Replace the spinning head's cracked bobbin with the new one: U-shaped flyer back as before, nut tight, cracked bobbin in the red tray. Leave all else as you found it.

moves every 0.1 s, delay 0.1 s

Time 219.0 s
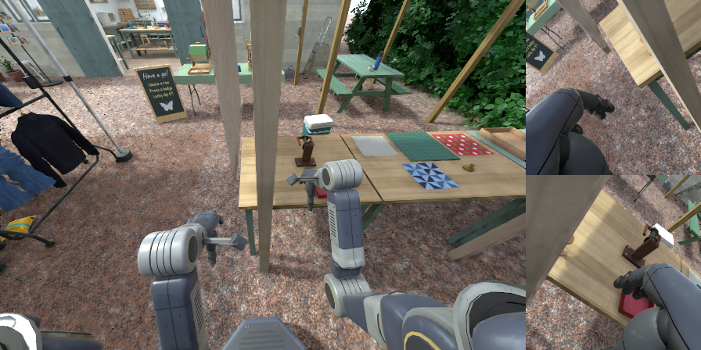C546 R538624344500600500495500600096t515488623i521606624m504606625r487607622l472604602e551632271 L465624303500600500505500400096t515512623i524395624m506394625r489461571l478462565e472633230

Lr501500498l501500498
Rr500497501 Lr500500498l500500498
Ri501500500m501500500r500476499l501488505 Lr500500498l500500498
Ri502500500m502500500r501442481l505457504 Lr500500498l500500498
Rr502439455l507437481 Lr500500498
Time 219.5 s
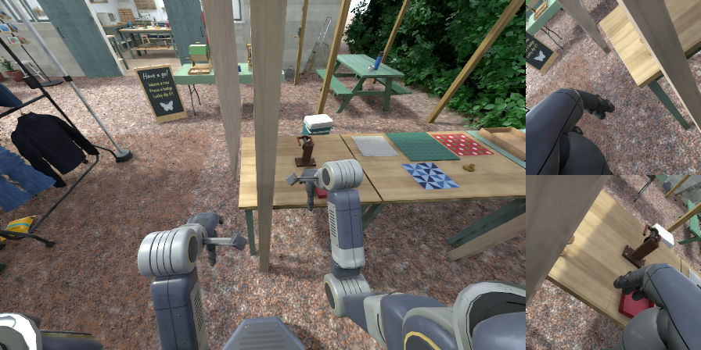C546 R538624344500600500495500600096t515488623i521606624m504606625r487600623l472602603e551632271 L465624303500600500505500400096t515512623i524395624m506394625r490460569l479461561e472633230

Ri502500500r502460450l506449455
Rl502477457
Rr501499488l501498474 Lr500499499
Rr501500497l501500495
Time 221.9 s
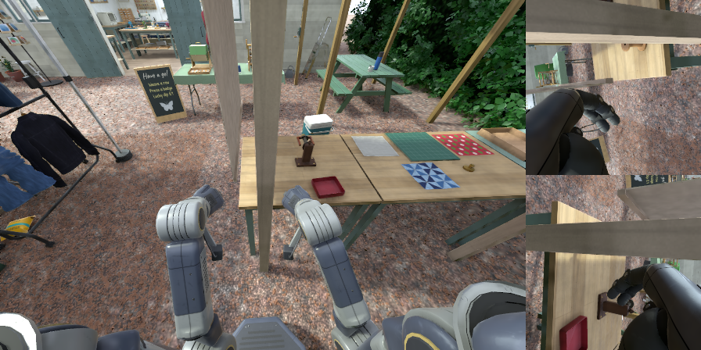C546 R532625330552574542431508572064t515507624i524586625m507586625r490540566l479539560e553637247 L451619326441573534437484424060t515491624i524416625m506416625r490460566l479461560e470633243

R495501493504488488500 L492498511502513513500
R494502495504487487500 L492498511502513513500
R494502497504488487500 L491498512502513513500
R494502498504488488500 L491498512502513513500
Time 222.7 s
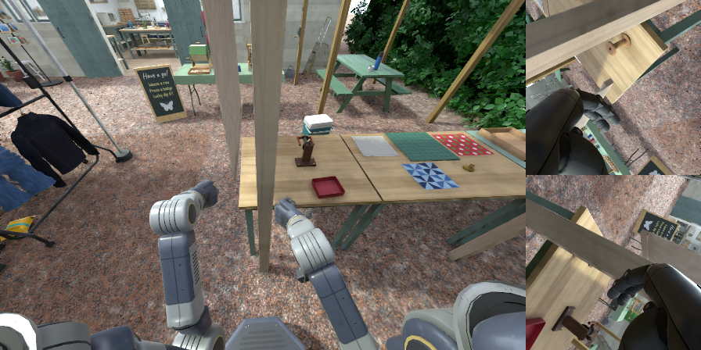C546 R527625328554546571416531544064t515507624i524586625m507586625r490540566l479539560e554637231 L443616338436544563423458451060t515491624i524416625m506416625r490460566l479461560e464635245

R495502498504488487500 L491498512502513513500
R495502499504488488500 L490498511502513513500
R495502499505488488500 L490498511502513513500
R495502498505487488500 L490497512502513513500
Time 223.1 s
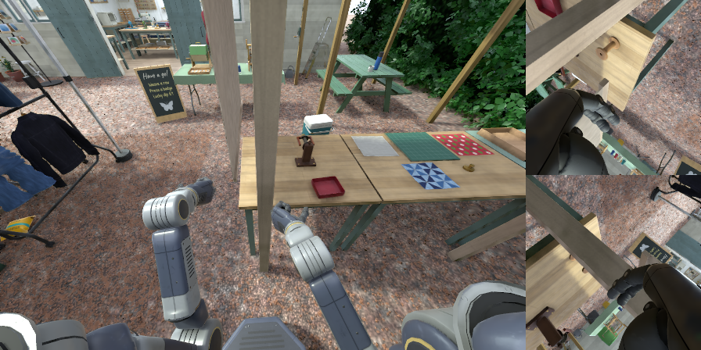C546 R524626329546531583416545530064t515507624i524586625m507586625r490540566l479539560e554636225 L439615345443530576425443466060t515491624i524416625m506416625r490460566l479461560e463635248

R496501498504487488500 L490497512502514514500e501498509
R496501498504488487500 L490497512502514514500
R496501499504488487500 L490498512502513513500
R496501499504488488500 L490498512502513513500
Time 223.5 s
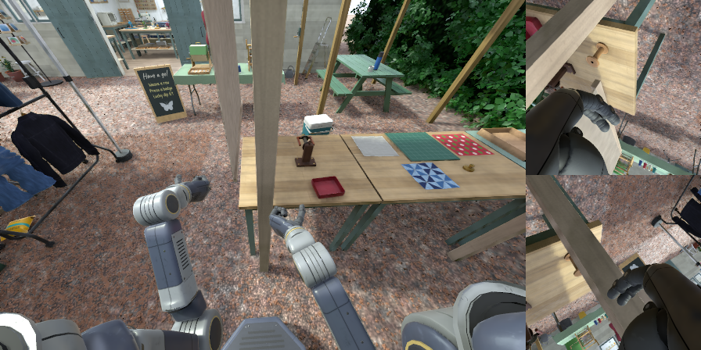C546 R522626329534517593421559518064t515507624i524586625m507586625r490540566l479539560e556634219 L435613351455517588432429479060t515491624i524416625m506416625r490460566l479461560e462634252

R496501499504488488500 L490497512502513513500
R496501499504487487500 L490497512501513514500
R496501499504488488500 L490497511501513513500e492497514
R497501499503492492500 L492496510502511510500e481501508
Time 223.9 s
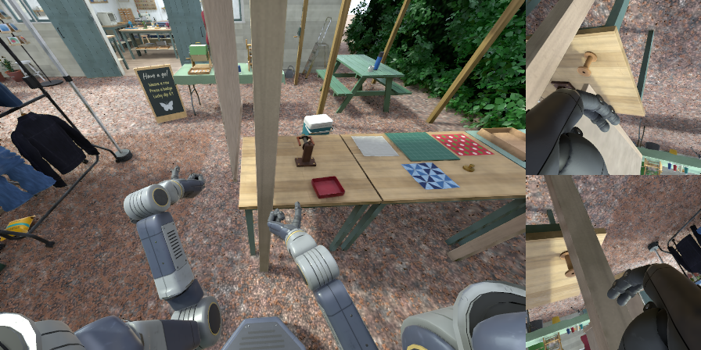C546 R519626329518507598432573507064t515507624i524586625m507586625r490540566l479539560e557633216 L431612357471508595445417490060t515491624i524416625m506416625r490460566l479461560e461633257

R498500499502494494500 L493497508502509509500e469504502
R498500499502495495500 L494498506501508508500e462504498
R499500499502496496500 L500497506501508507500e462502498
R499500499501496496500 L508496506501509506500e465500499
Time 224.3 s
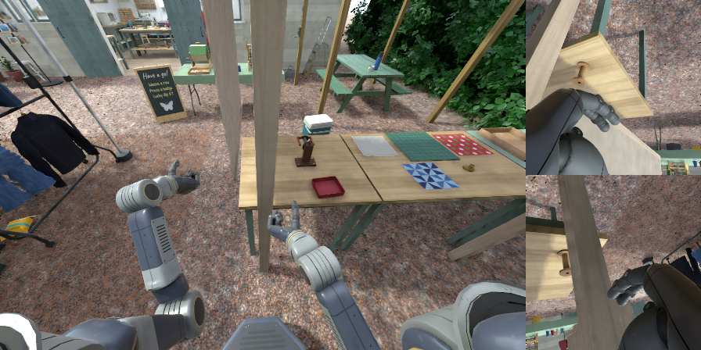C546 R518627329507501600440580503064t515507624i524586625m507586625r490540566l479539560e558633215 L429611362485502599457410496060t515491624i524416625m506416625r490460566l479461560e449634259

L521495504501509503500e476499500
R501499499 L534493501501508499500e491499502
L541491499501507497500
L541492498501505496500
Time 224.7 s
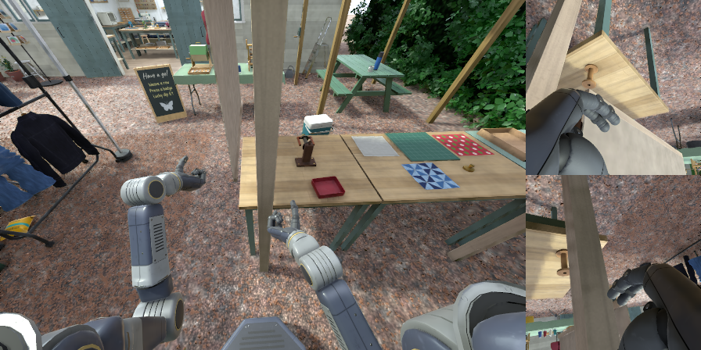C546 R518626329503500600443582502064t515507624i524586625m507586625r490540566l479539560e558633215 L438609364498501600460408500060t515491624i524416625m506416625r490460566l479461560e439634259

L531494498500503496500
L519496498500502497500
L509497498
hold
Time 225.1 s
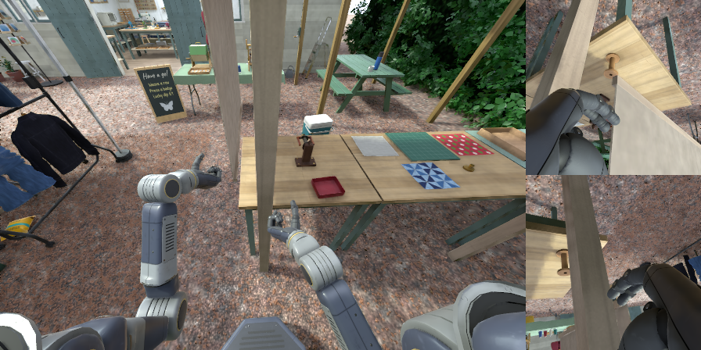C546 R517626329504500600442582502064t515507624i524586625m507586625r490540566l479539560e558633215 L451606364503500600455411502060t515491624i524416625m506416625r490460566l479461560e440633261

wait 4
R500499498
L500499498
hold
hold
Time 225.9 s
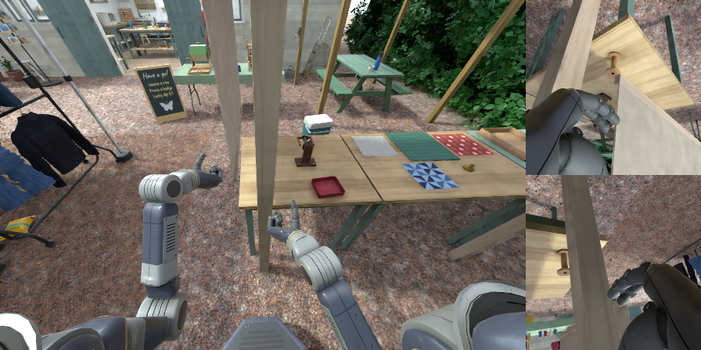C546 R517626329504500600442582502064t515507624i524586625m507586625r490540566l479539560e558633215 L452606364503500600455411502060t515491624i524416625m506416625r490460566l479461560e440633260

hold
B502506504
B505519512
B509533521
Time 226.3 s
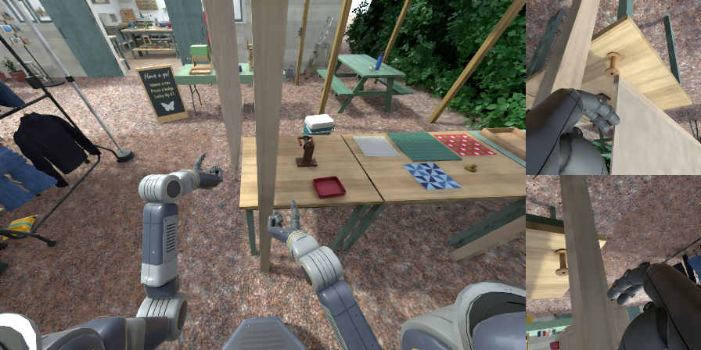C546 R517626329504500600442581502064t515507624i524586625m507586625r490540566l479539560e557633215 L452605364503500600456410501060t515491624i524416625m506416625r490460566l479461560e440633261

B511544528
B513550531
B513550531
B512544528
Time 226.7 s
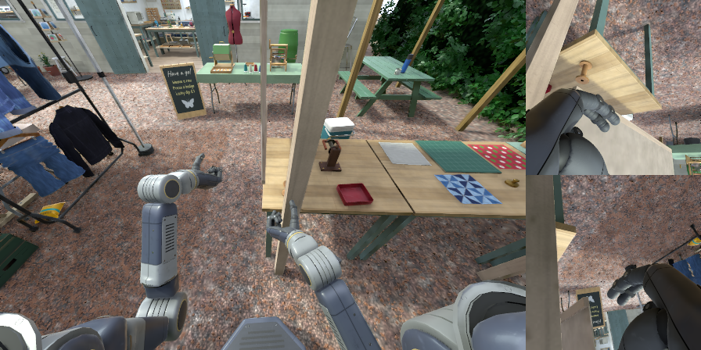C546 R517626329503501600443582501064t515507624i524586625m507586625r490540566l479539560e561633214 L452606364503500600455411502060t515491624i524416625m506416625r490460566l479461560e444633260

B508533522
B505519513
B503506504
B506502500
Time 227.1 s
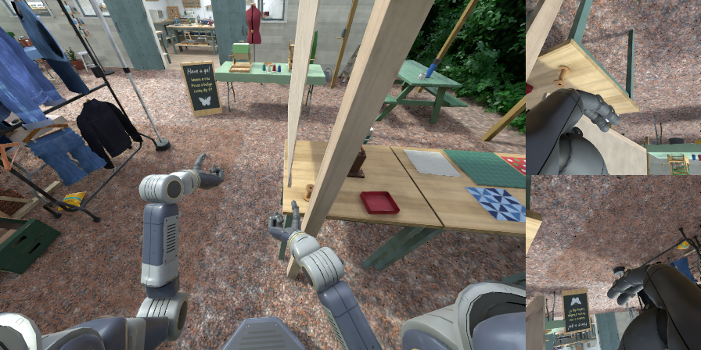C546 R519626328504500600443582502064t515507624i524586625m507586625r490540566l479539560e561632214 L454606363504500600455411502060t515491624i524416625m506416625r490460566l479461560e444633260

B514506502
B524512504
B533517505
R493501504500500499500 B540521506
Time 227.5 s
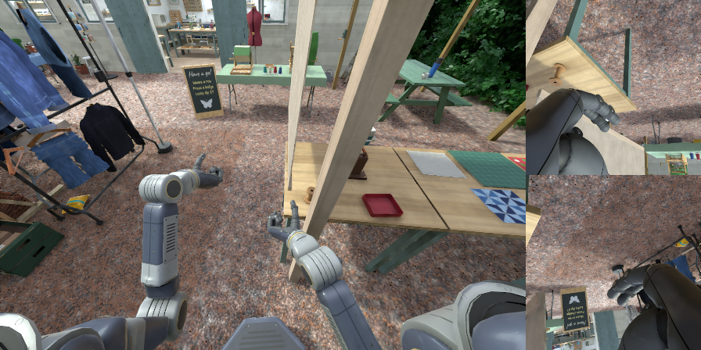C545 R517626330504500600442581502064t515507624i524586625m507586625r490540566l479539560e557633215 L452605364503500600456410501060t515491624i524416625m506416625r490460566l479461560e439634261

B546524507
B550526508
B553527508
B555528509
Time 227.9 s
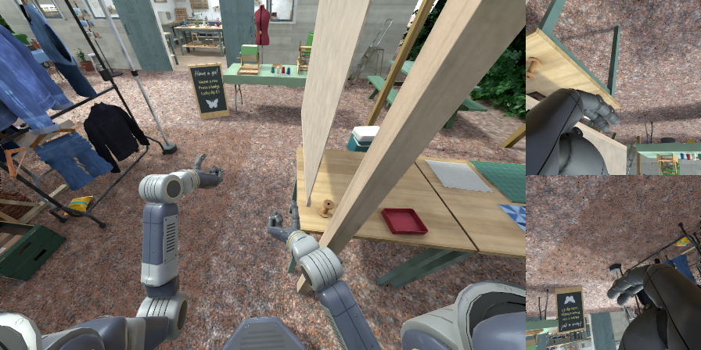C546 R518626329504500600443582502064t515507624i524586625m507586625r490540566l479539560e560633212 L452606364503500600455411502060t515491624i524416625m506416625r490460566l479461560e442633258

B556528509
B555528509
B553528508
B549526508
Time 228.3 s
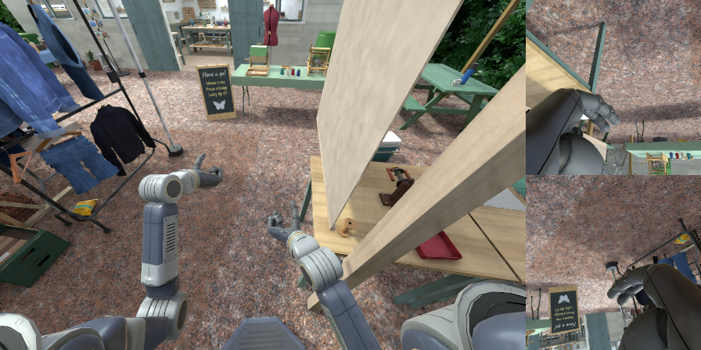C546 R518626329504500600443582502064t515507624i524586625m507586625r490540566l479539560e560632211 L452606363503500600455411502060t515491624i524416625m506416625r490460566l479461560e442633257

B545523507
R501499497 B539519506
B532516505
B524512504
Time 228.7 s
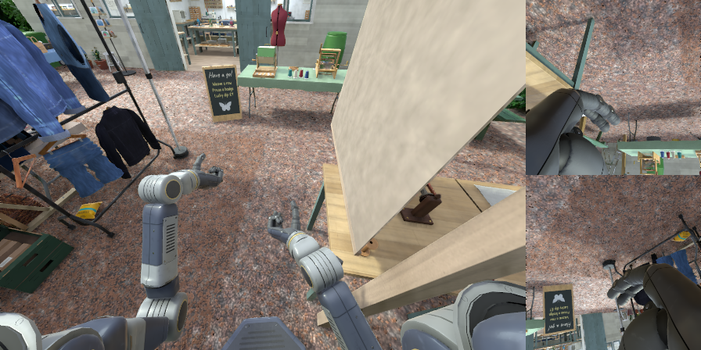C546 R518626328504500600443582502064t515507624i524586625m507586625r490540566l479539560e560632212 L453606363503500600455411502060t515491624i524416625m506416625r490460566l479461560e442633258

B516508502
hold
B503501499
B507502496
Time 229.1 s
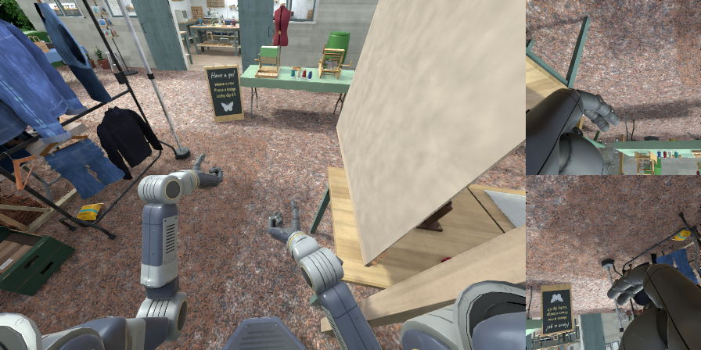C546 R518626328504500600443582502064t515507624i524586625m507586625r490540566l479539560e559632213 L453606363503500600455411502060t515491624i524416625m506416625r490460566l479461560e441633259

B514505492
B521508488
B528510485
B533511482
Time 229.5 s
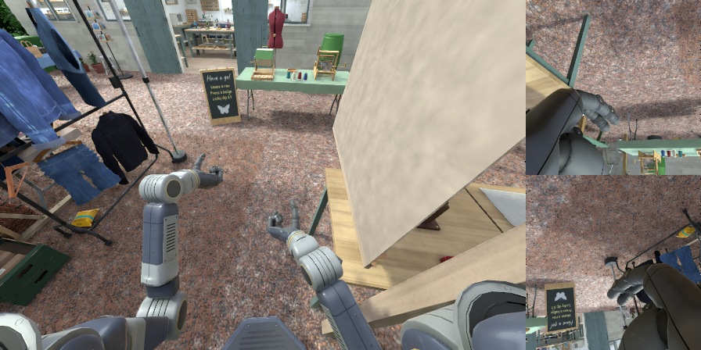C546 R517626329504500600442582502064t515507624i524586625m507586625r490540566l479539560e558633215 L452605364503500600455411501060t515491624i524416625m506416625r490460566l479461560e440634260

B538512479
B542514475
B547515473
B550516471
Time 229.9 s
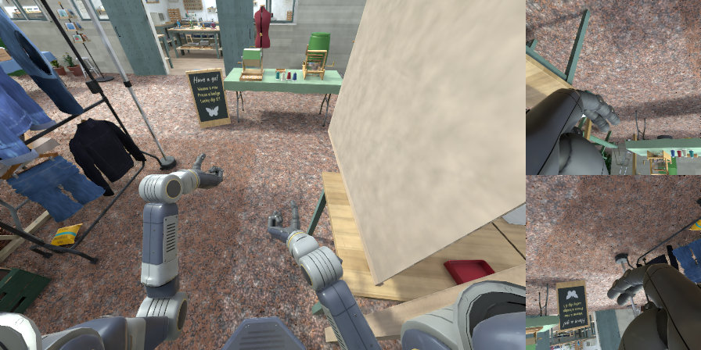C546 R517626329504500600443582502064t515507624i524586625m507586625r490540566l479539560e559633214 L452606364503500600455411502060t515491624i524416625m506416625r490460566l479461560e441633258

B553517469
B556518468
B558519467
B559519466
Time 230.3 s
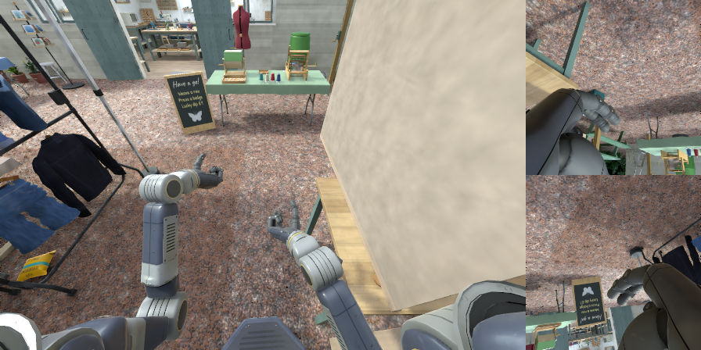C546 R518626329504500600443582502064t515507624i524586625m507586625r490540566l479539560e560633213 L452606364503500600455411502060t515491624i524416625m506416625r490460566l479461560e441633257

B560519466
B560519466
B558519466
B557518467
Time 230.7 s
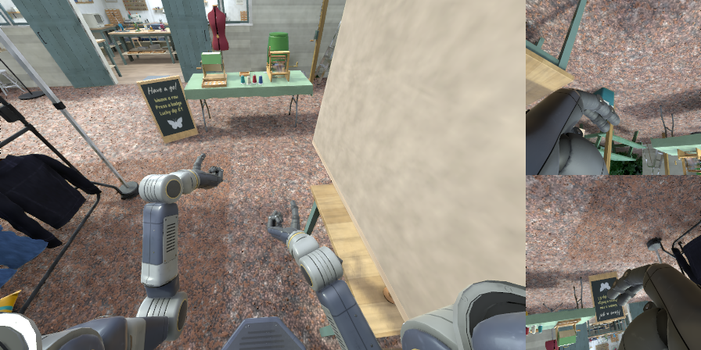C546 R518626329504500600443582502064t515507624i524586625m507586625r490540566l479539560e560633212 L452606364503500600455411502060t515491624i524416625m506416625r490460566l479461560e441633256

B555517469
B551517471
B547516473
B544514475
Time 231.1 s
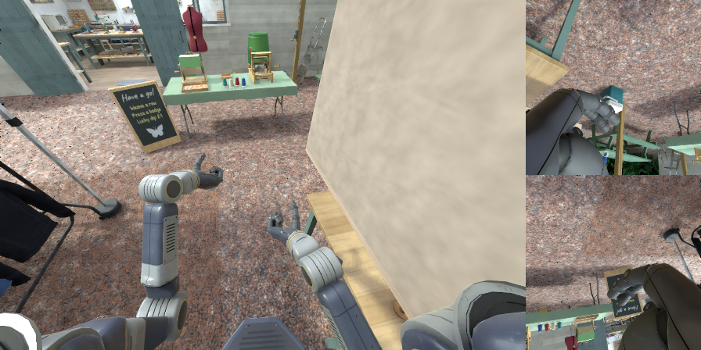C546 R518626328504500600443582502064t515507624i524586625m507586625r490540566l479539560e560632212 L452606363503500600455411502060t515491624i524416625m506416625r490460566l479461560e441633256

B539513478
B534511480
B528509483
B523508487
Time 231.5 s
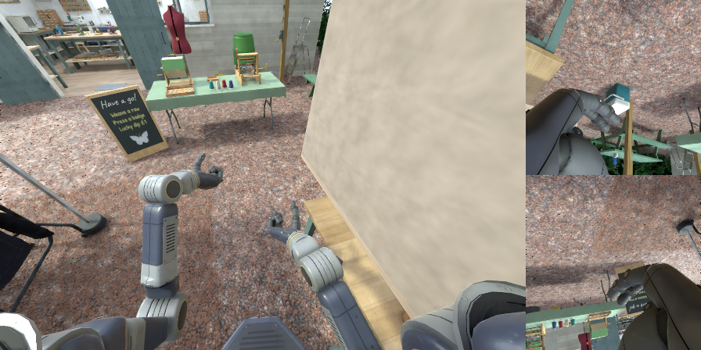C546 R518626328504500600443582502064t515507624i524586625m507586625r490540566l479539560e559632213 L452606363503500600455411502060t515491624i524416625m506416625r490460566l479461560e441633257

B516506491
B510504494
hold
B503501499
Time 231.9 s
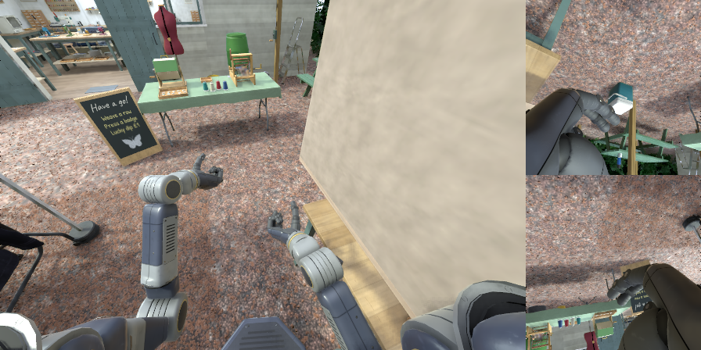C546 R518626328504500600443582502064t515507624i524586625m507586625r490540566l479539560e559632213 L452606363503500600455411502060t515491624i524416625m506416625r490460566l479461560e441633259

B506503498
B511507496
B516510494
B522512492
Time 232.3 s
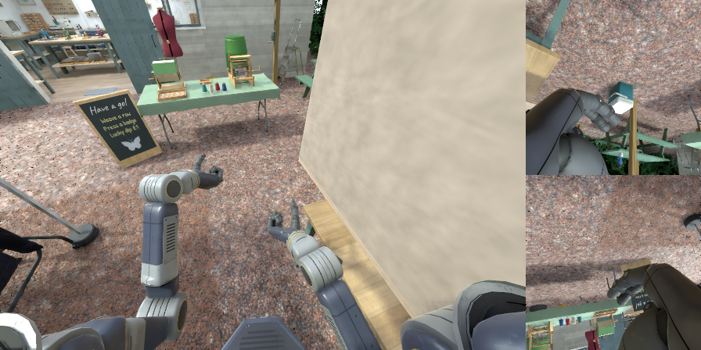C546 R517626329504500600442582502064t515507624i524586625m507586625r490540566l479539560e558633216 L452605364503500600455411501060t515491624i524416625m506416625r490460566l479461560e440634261

B526514490
B530516488
B533518487
B537520485
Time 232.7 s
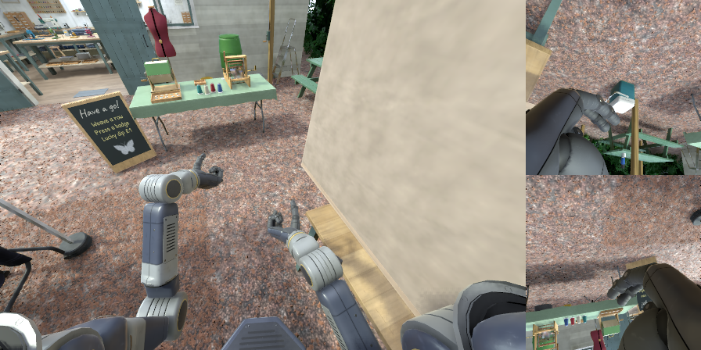C546 R517626329504500600443582502064t515507624i524586625m507586625r490540566l479539560e559633214 L452606364503500600455411502060t515491624i524416625m506416625r490460566l479461560e441633259

B541523484
B544525483
B547526481
B551527480
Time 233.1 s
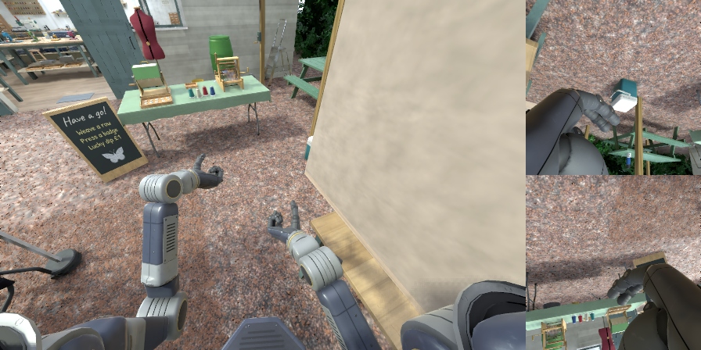C546 R517626329504500600443582502064t515507624i524586625m507586625r490540566l479539560e560633213 L452606364503500600455411502060t515491624i524416625m506416625r490460566l479461560e442633258

B554529479
B555530479
B557531478
B559532477
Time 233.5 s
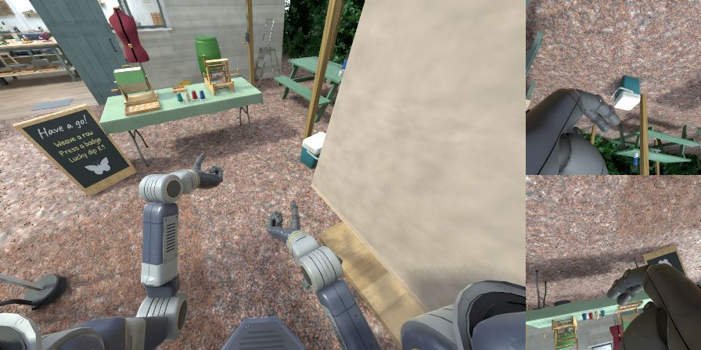C546 R517626329504500600443582502064t515507624i524586625m507586625r490540566l479539560e560633212 L452606364503500600455411502060t515491624i524416625m506416625r490460566l479461560e442633257

B560533476
B561533476
B562533476
B562533476
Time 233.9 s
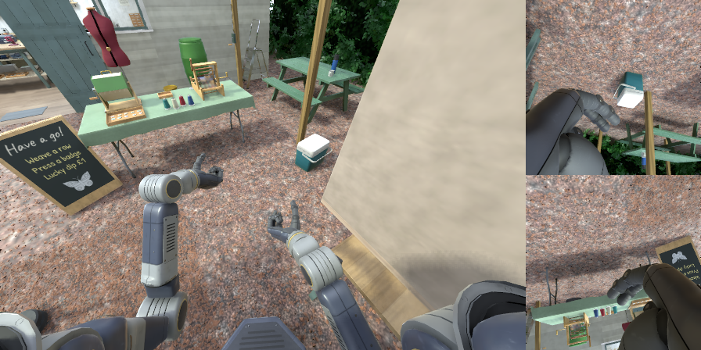C546 R518626329504500600443582502064t515507624i524586625m507586625r490540566l479539560e558633215 L452606364503500600455411502060t515491624i524416625m506416625r490460566l479461560e441633261

B561533476
B561533476
B560533477
B559532477
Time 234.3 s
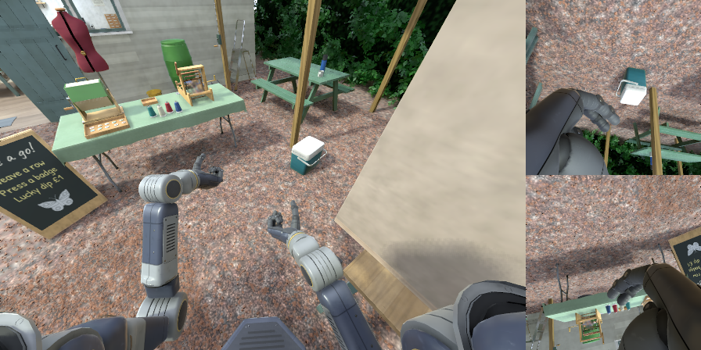C546 R518626329504500600443582502064t515507624i524586625m507586625r490540566l479539560e560633212 L452606364503500600455411502060t515491624i524416625m506416625r490460566l479461560e442633257

B557531478
B555530479
B552529480
B550527480
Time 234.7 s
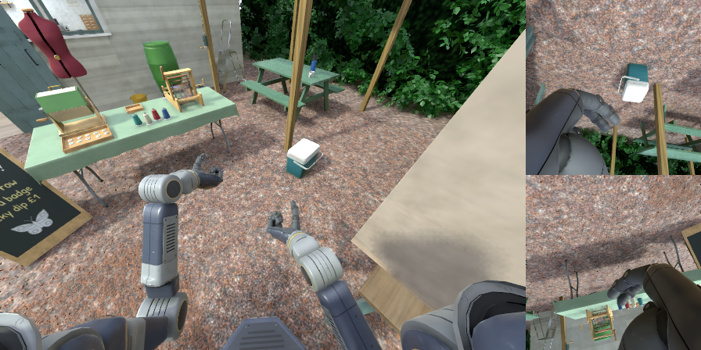C546 R518626329504500600443582502064t515507624i524586625m507586625r490540566l479539560e560632212 L452606363503500600455411502060t515491624i524416625m506416625r490460566l479461560e442633257

B547525481
B544524483
B540523485
B537520486
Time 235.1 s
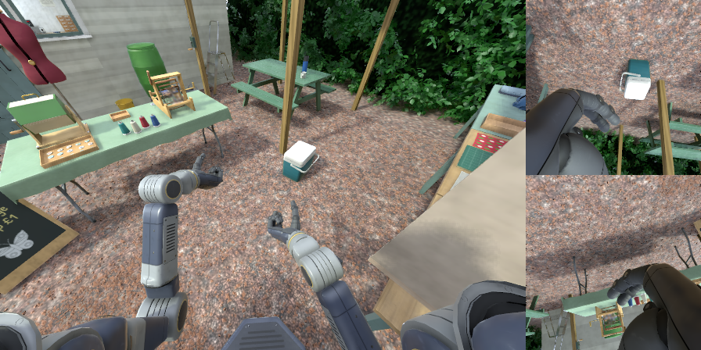C546 R518626329504500600443582502064t515507624i524586625m507586625r490540566l479539560e560632212 L452606363503500600455411502060t515491624i524416625m506416625r490460566l479461560e442633257

B533518487
B528516488
B524514490
B520511492
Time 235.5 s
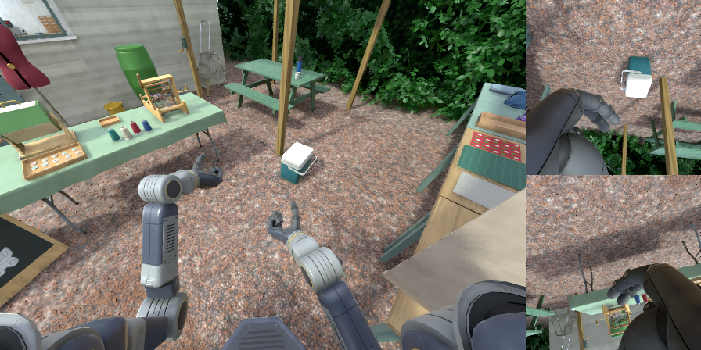C546 R518626328504500600443582502064t515507624i524586625m507586625r490540566l479539560e560632213 L452606363503500600455411502060t515491624i524416625m506416625r490460566l479461560e442633258

B515508494
B510506496
B506504498
hold
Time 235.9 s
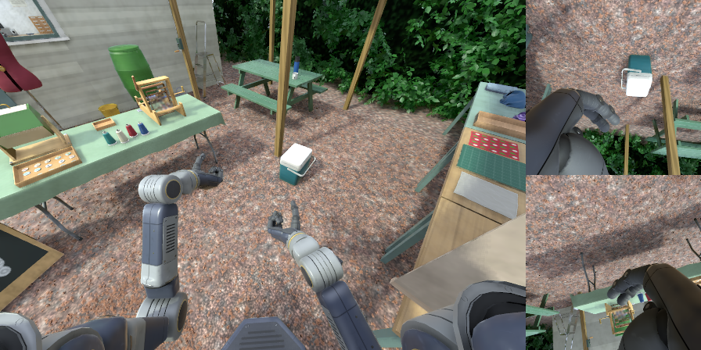C546 R518626328504500600443582502064t515507624i524586625m507586625r490540566l479539560e559632213 L452606363503500600455411502060t515491624i524416625m506416625r490460566l479461560e441633259

hold
hold
hold
hold
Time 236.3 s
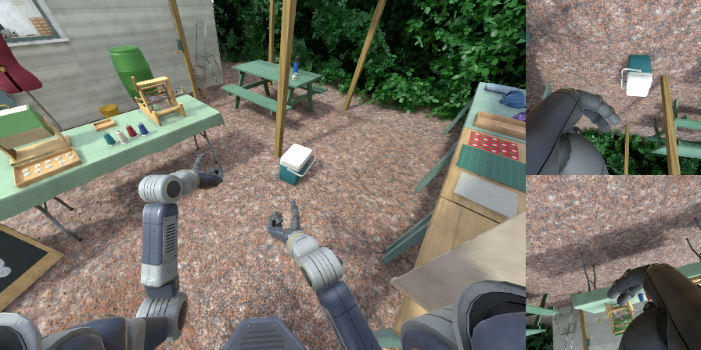C546 R517626329504500600443582502064t515507624i524586625m507586625r490540566l479539560e558632215 L452606363503500600455411502060t515491624i524416625m506416625r490460566l479461560e440634261

hold
hold
hold
hold
hold
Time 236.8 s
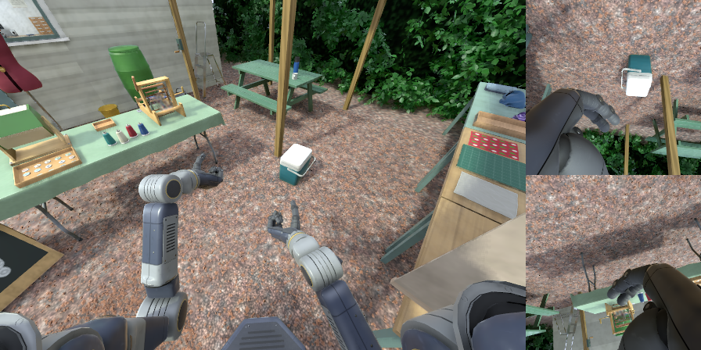C546 R518626329504500600443582502064t515507624i524586625m507586625r490540566l479539560e558632215 L452606363503500600455411502060t515491624i524416625m506416625r490460566l479461560e441633260

B501500499
B504502494
B510504487
B516507479
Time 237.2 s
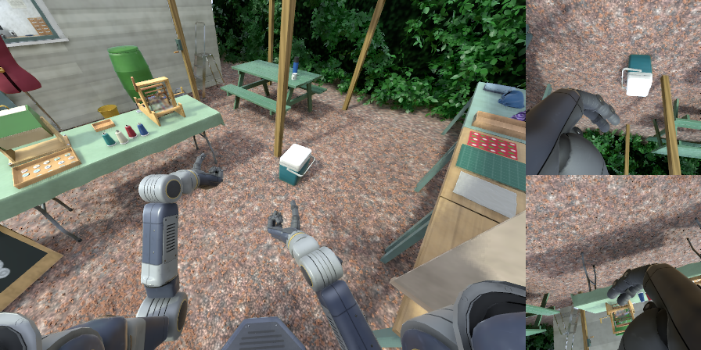C546 R517626329504500600443582502064t515507624i524586625m507586625r490540566l479539560e558633215 L452606364503500600455411502060t515491624i524416625m506416625r490460566l479461560e440633261

B521509472
B527511465
B532512458
B537514451
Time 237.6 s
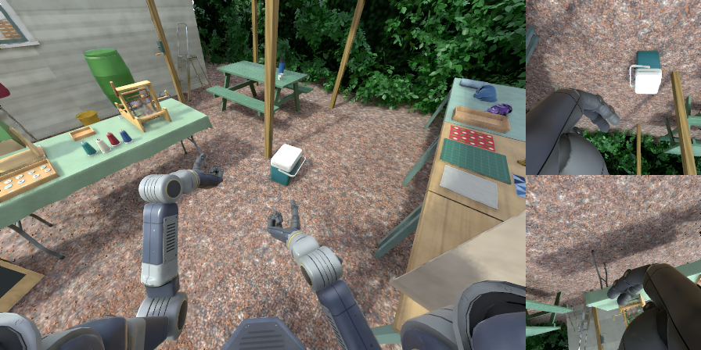C546 R517626329504500600443582502064t515507624i524586625m507586625r490540566l479539560e558633216 L452606364503500600455411501060t515491624i524416625m506416625r490460566l479461560e440633261

B542515445
B546517440
B549518435
B553519430
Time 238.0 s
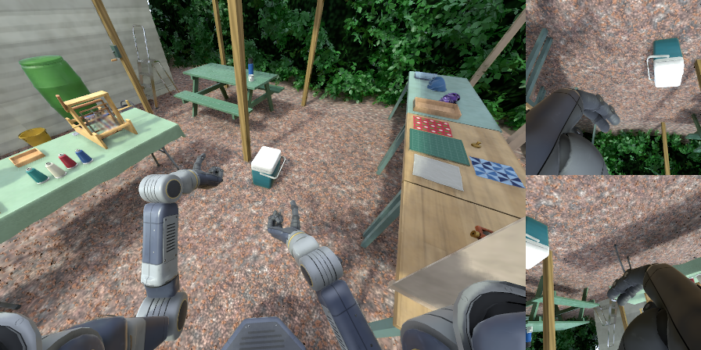C546 R517626329504500600443582502064t515507624i524586625m507586625r490540566l479539560e558633216 L452606364503500600455411501060t515491624i524416625m506416625r490460566l479461560e440633261

B556519427
B558520424
B560521422
B561521420
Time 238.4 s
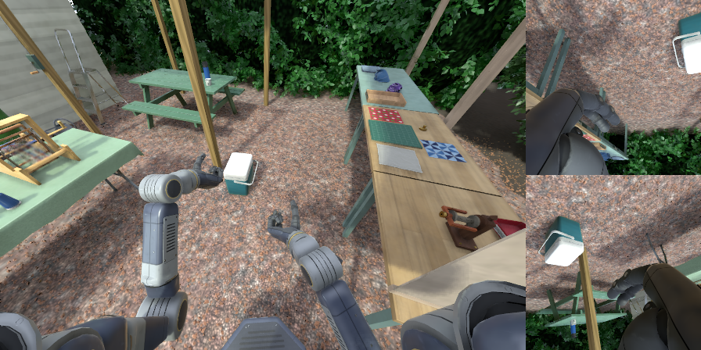C546 R518626329504500600443582502064t515507624i524586625m507586625r490540566l479539560e559633215 L452606364503500600455411502060t515491624i524416625m506416625r490460566l479461560e441633261

B562521419
B562521419
B562522419
B560521421
